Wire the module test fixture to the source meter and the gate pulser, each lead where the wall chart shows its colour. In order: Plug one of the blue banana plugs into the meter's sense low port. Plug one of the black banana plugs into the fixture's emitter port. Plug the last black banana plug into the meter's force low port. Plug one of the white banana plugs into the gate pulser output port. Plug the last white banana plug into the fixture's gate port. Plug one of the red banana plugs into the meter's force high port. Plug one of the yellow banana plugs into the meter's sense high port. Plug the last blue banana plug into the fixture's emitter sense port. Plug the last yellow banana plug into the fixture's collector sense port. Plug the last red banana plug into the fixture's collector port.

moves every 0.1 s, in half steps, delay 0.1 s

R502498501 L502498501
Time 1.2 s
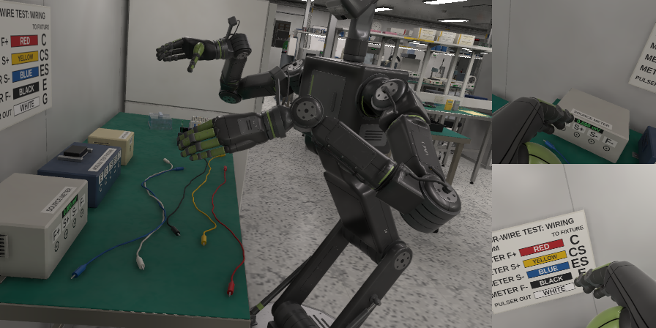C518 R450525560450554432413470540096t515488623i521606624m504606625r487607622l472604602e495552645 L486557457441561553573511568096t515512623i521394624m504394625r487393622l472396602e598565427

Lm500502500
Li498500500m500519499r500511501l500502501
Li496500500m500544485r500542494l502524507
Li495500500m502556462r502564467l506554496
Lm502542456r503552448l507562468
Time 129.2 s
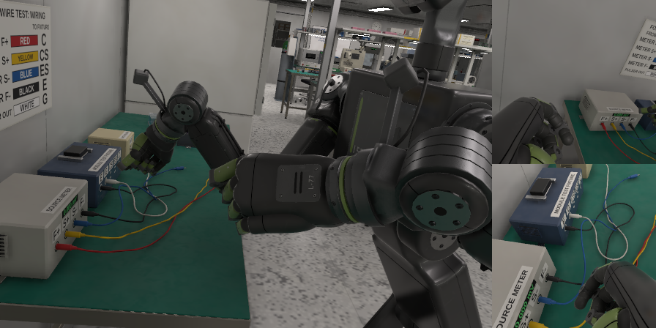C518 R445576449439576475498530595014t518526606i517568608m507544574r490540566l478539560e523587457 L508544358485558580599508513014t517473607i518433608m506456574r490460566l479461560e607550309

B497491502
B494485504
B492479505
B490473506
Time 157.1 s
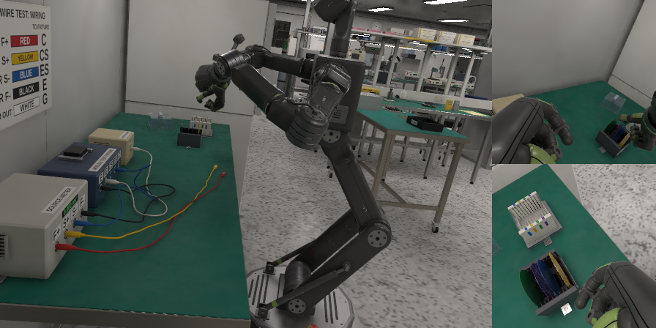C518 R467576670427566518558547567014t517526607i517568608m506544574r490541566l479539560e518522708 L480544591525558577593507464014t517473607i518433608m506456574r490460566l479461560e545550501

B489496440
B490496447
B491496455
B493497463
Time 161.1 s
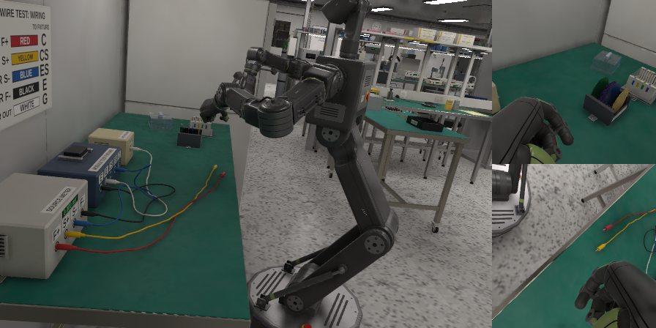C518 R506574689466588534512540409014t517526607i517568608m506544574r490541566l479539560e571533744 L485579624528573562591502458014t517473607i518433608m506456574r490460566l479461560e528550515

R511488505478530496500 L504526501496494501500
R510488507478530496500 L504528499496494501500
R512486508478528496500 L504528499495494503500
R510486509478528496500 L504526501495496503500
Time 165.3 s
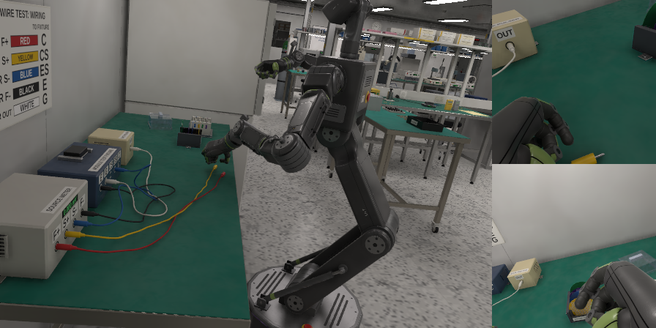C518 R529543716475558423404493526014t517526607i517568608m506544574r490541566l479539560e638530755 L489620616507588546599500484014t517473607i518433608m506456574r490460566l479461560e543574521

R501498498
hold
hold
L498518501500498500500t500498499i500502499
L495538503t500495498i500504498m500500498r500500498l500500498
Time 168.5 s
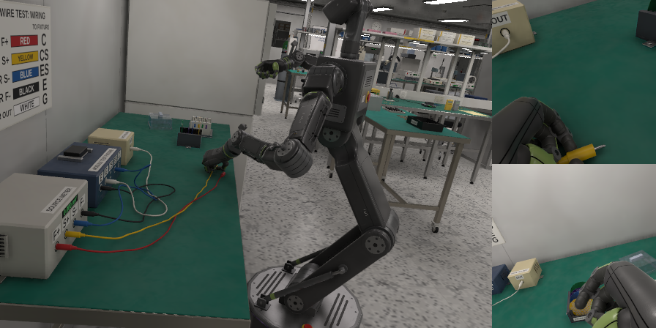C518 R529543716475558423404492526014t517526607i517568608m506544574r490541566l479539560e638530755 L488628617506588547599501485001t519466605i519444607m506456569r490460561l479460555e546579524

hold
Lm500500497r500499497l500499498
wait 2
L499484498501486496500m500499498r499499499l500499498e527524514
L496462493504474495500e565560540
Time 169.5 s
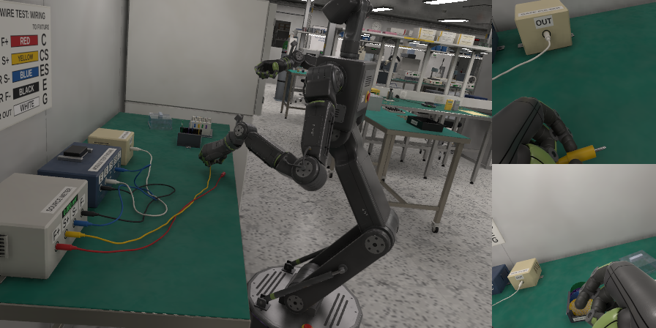C518 R529543716475558422404493526014t517526607i517568608m506544574r490541566l479539560e638530755 L483620611497587550599497512001t518466606i519444607m506455563r490458556l478458551e562592535

L450492421503462497500e507506510
L450492421504462495500e472474459
L450490423504462495500t500494497i501507496e455452433
L451492423503462497500t500497498i500505497e465466456
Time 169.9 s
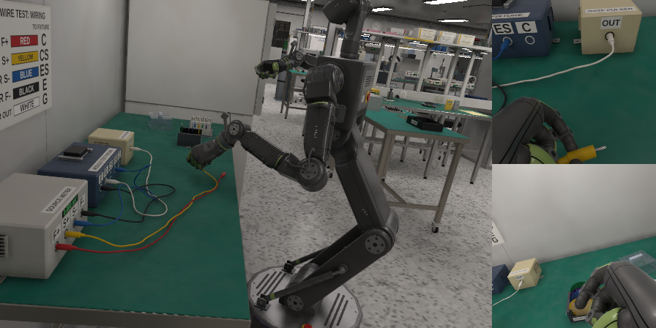C518 R529543716475558422404493526014t517526607i517568608m506544574r490541566l479539560e638530755 L472618594486586550592492539001t518466606i519444608m506455562r490457556l478458551e564594537

L451490423503462497500t500498499i500504498e480490490
L451490425503462497500m500500501
L453490426504464495500l500500501
L453490426504464495500
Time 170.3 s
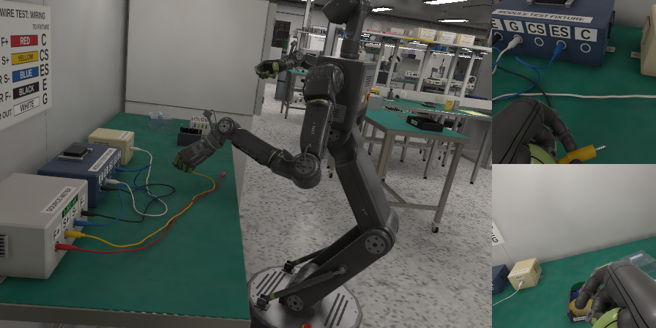C518 R529543716475558423404493526014t517526607i517568608m506544574r490541566l479539560e638530755 L461616577474585546576489563002t518466606i519444608m506455563r490457556l478458551e558589532

L451490425503462497500e465490498
L451490423503462497500e462486495
L451490423503462497500e459486497
L451490425504462495500e454484499
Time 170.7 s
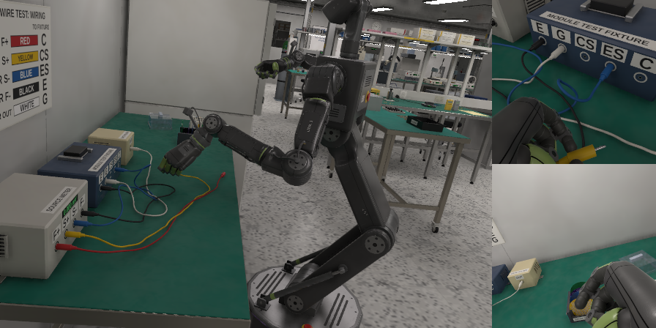C518 R528543716475558423404493526014t517526607i517568608m506544574r490541566l479539560e638530755 L450614560465585540555484582002t518466606i519444608m506455563r490457556l478458551e551588532

L452490428504464495500e451480498
L452492434503464497500t500497498e448470493
L451500446503462497500e442464493
L450506458504462495500e437462501
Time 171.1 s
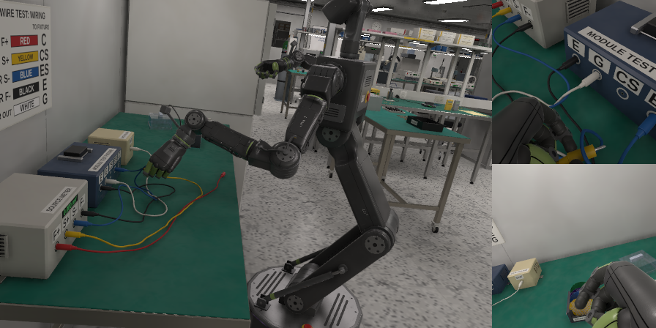C518 R528543716475558423404493526014t517526607i517568608m506544574r490541566l479539560e638530755 L439613545458585532530480593002t518466606i519444608m506455563r490457556l478458551e541583531

L451516475504464495500t500496498i501505498e435470515
L451522488503464497500t500495498i501506498e436476527
L459522497501470496500t500494497i501507497l501500500e442484533
L467514499501476498500t500493497i501508496e453488532
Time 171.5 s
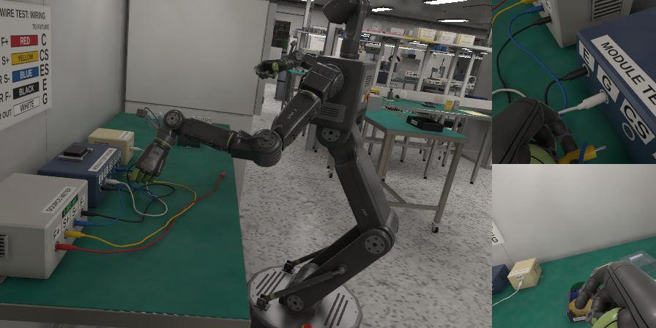C518 R528543716475558423404493526014t517526607i517568608m506544574r490541566l479539560e638530755 L429617540454585523505477597002t518466606i519444608m506455563r490457556l478458551e526576533

L483508501502486499500i501507496m500500499e474492519
Lt500495498i501505498
hold
Lm500500501
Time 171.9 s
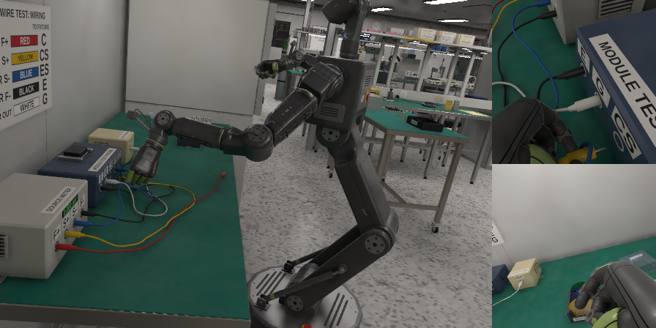C518 R528543716475558423404493526014t517526607i517568608m506544574r490541566l479539560e638530755 L424619539452586518494476597002t518466606i518444608m506455562r490457556l478458551e520574538

hold
hold
L501498502
hold
hold
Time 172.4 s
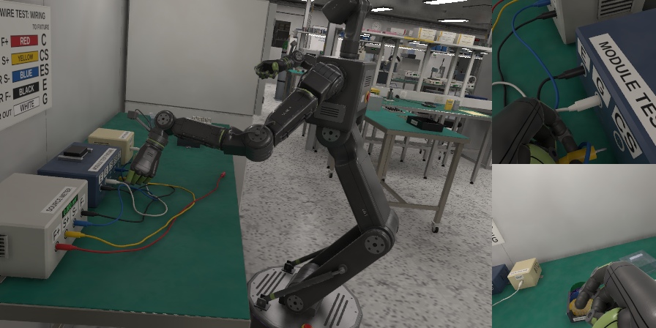C518 R528543716475558423404493526014t517526607i517568608m506544574r490541566l479539560e638530755 L424619539452586518494476597002t517466606i519444609m506455563r490457556l478458551e520574538

hold
L500494500499496502500
L496490501499492502500
L494488500499490502500e489490503
L494488498499492504500e488486499
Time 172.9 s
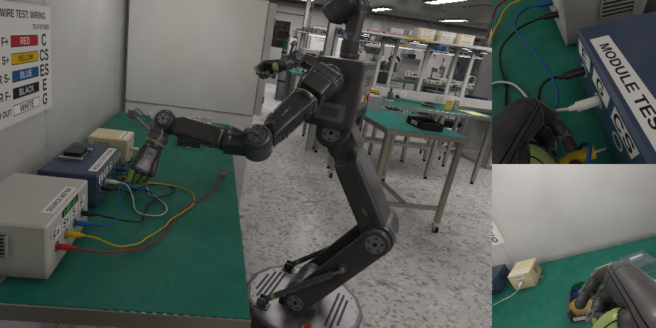C518 R528543716475558423404493526014t517526607i517568608m506544574r490541566l479539560e638530755 L423619540451586517491476597002t517466606i519444609m506455563r490457556l478458551e519574539

L492492498499496502500e489488501
L489494501e486490504
L487496500e486490506
L488496499e486488504
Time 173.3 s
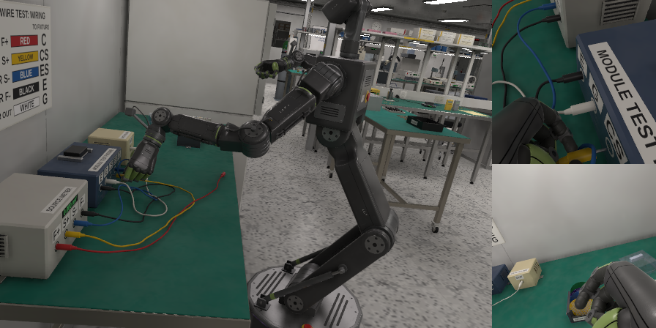C518 R528543716475558423404493526014t517526607i517568608m506544574r490541566l479539560e638530755 L422617540450585515488476596002t517466607i519444609m506455563r490457556l478458551e517572539

L492496498
hold
Lt501494497i501507496
Lt501493497i501508496
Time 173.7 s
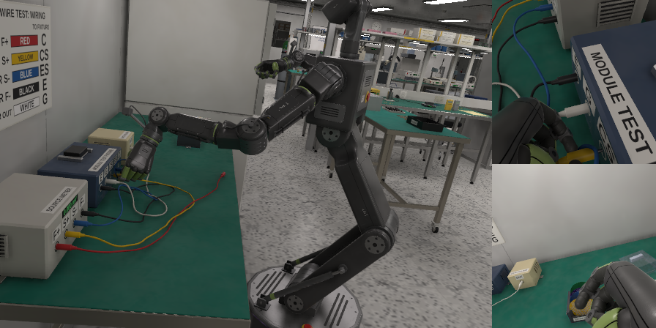C518 R528543716475558423404493526014t517526607i517568608m506544574r490541566l479539560e638530755 L419617539450585515488476596002t517466606i519444609m506455563r490457556l478458551e515570539

Lt501491495i502510494
L499498502t502485492i503514491m500501500r500500501
L498496501t503481489i504518488e494492498
L493496502i504518488r499500500e490488499
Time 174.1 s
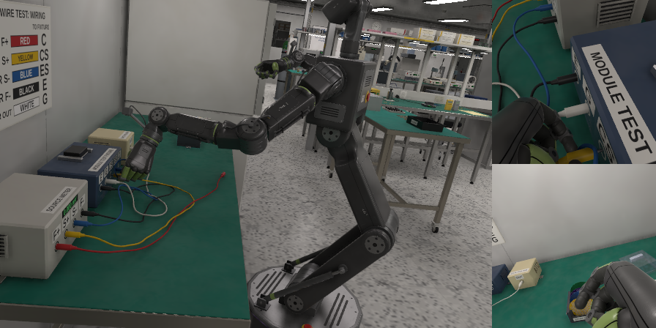C518 R528543716475558423404493526014t517526607i517568608m506544574r490541566l479539560e638530755 L419617539450585515488476596001t517466606i519444608m506455563r490457556l478458551e515570539

L491494502m500500499r500500499e489488501
L489494503e488488505
L487494502e488488507
L482492503e485488508
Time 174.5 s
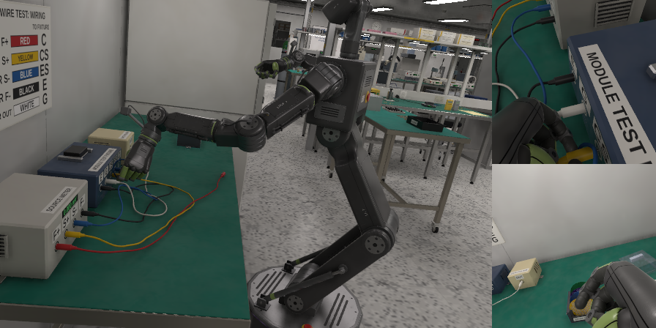C518 R528543716475558423404493526014t517526607i517568608m506544574r490541566l479539560e638530755 L418617539450585514488476596000t517465606i518444608m506455563r490457556l478458551e513568539

L480492505e485490510
Le489494509
hold
hold
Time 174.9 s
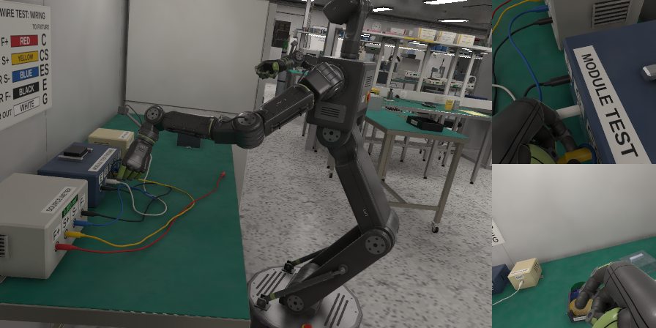C518 R529543716475558423404492526014t517526607i517568608m506544574r490541566l479539560e638530755 L417617539450586514487477596000t516465606i518444609m506455563r490457556l478458551e511566540

hold
L493494502
L499494502e500492492
L504496501e502488486
L506498502e501490488
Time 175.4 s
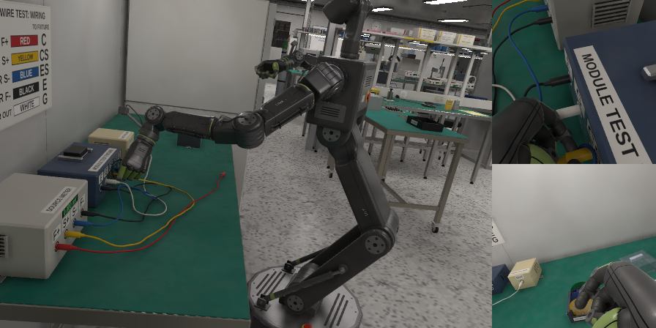C518 R529543716475558423404493526014t517526607i517568608m506544574r490541566l479539560e638530755 L417617539450585514488476596000t516465606i518444609m507455563r490457556l478458551e512565539

hold
Lt503483490i504517489l500500499
Lt502486492i503515491m500499500
L504496501t502484491i503516490
Lt502488493i503513492
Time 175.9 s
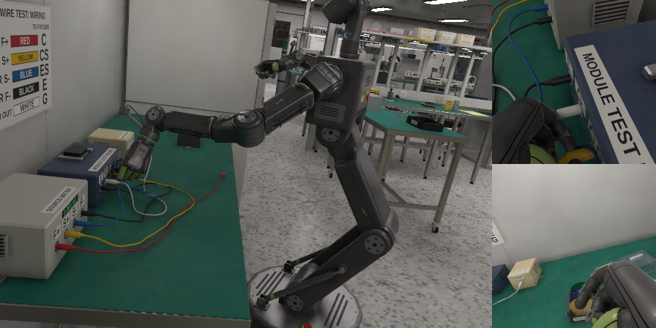C518 R528543716475558423404493526014t517526607i517568608m506544574r490541566l479539560e638530755 L417617539450585515488476596001t517465606i519444609m506455562r490457556l478458551e512564537

Lt501488494i502512493
L502496501t501493496i501507495m500501502r500501502l500501501
L500496500t501500500i500498498m500502507r500501504l501502505e494492500
L500494500t500506501i499491499m500500508r500502509l501502508e495488496
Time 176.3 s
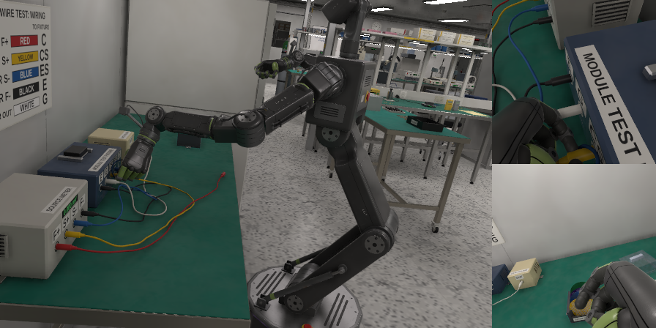C518 R528543716475558423404493526014t517526607i517568608m506544574r490541566l479539560e639530755 L417617539450585515488476596001t518465606i519444608m506455564r490458557l478459551e512564537

L504492499t500507502i499491500m500501509l501501505e498490493
L509490498t500507501i499492500e503492488
L511486497t500505499i499497500r500500502l500500502
L513484498
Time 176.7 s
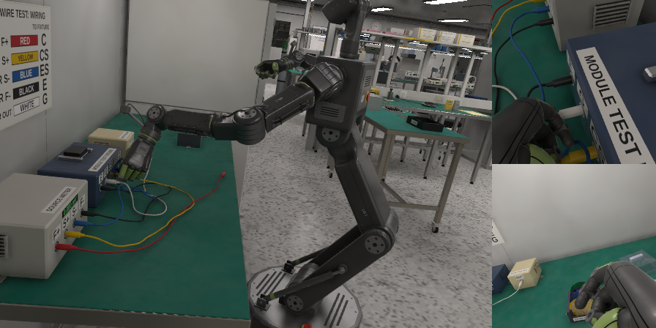C518 R528544716475558423404493526014t517526607i517568608m506544574r490541566l479539560e639530755 L418616539449585515488476596012t518472608i518434608m507457573r490459565l479461557e512562536

L511484497t500501499
L507490498t500499499
Lt500498500
Lt500498500
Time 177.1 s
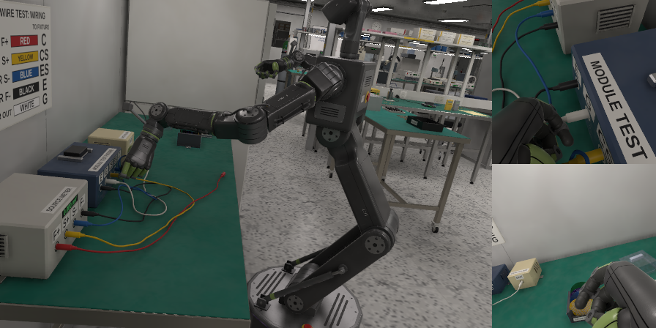C518 R528543716475558423404493526014t517526607i517568608m506544574r490541566l479539560e638530755 L420613539450585515488476596013t518473606i517434608m507457574r490459566l478461559e513560533

hold
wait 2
Le502512507
Le505522512
Le506528516
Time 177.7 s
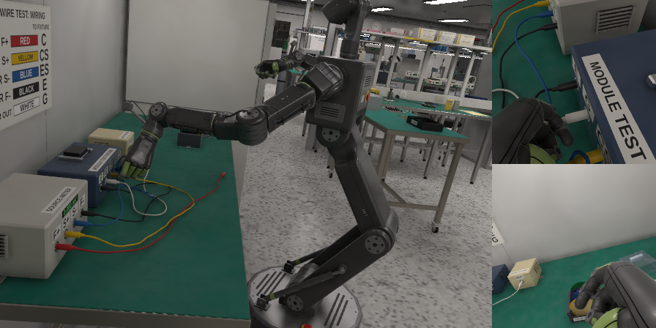C518 R528543716475558423404493526014t517526607i517568608m506544574r490541566l479539560e638530755 L419613539450585515488476596012t518472606i517434608m507457574r490459566l478461559e513561534

Le506528516
L504496499t500502500i500499500e507522512
L517476499e512502489
L532456497501500502500
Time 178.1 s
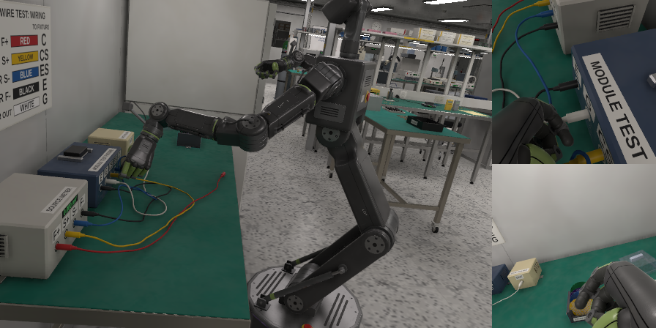C518 R528543716475558423404493526014t517526607i517568608m506544574r490541566l479539560e638530755 L420613539450585515488476596012t517472606i517433608m507457574r490459566l478461559e515567536

L552448500502504507500
L568450511504510509500t500501500
L572464523500520506500
L567482534498530506500
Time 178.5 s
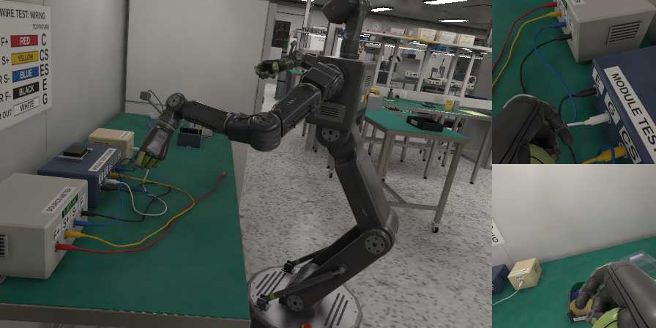C518 R528543716475558423404493526014t517526607i517568608m506544574r490541566l479539560e639530755 L431602540446582518494475597014t517474606i517433608m507457574r490459566l478461559e523562525

L559498540497536503500
L551504540497538503500e536460463
L547506539495536503500
L547506539495536503500
